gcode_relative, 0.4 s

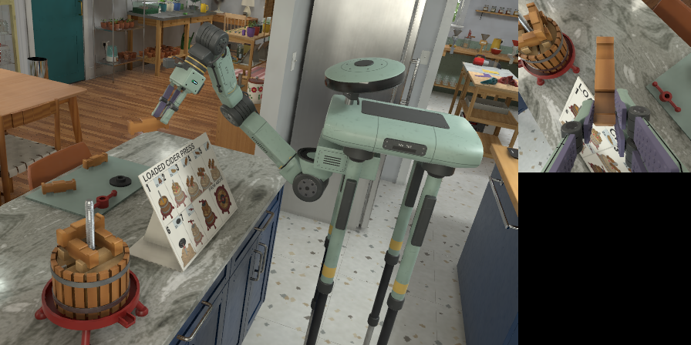R 642 335 408, 36 39 -85, 73 -68 0, 21. Base. Camera 176 1446 808, 15 -90 -41, -97 -22 13

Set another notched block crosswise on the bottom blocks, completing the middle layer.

G91 G1 X-48.0 Y84.7 Z5.3 A1.2 B-1.1 C7.0 S0.2
